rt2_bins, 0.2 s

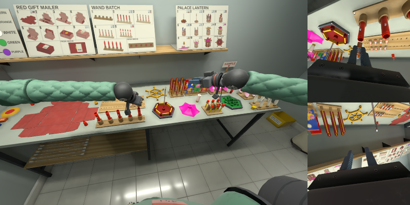R 649 -330 303, 78 46 -42, -51 86 0, 36. L 650 12 158, 47 -27 -84, 49 87 0, 12. Base. Camera 143 -16 614, 74 -11 -67, -15 -99 0

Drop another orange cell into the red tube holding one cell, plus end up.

0 128 128 128 128 128 128 171 128 127 122 128 128 128 254 128 128 128
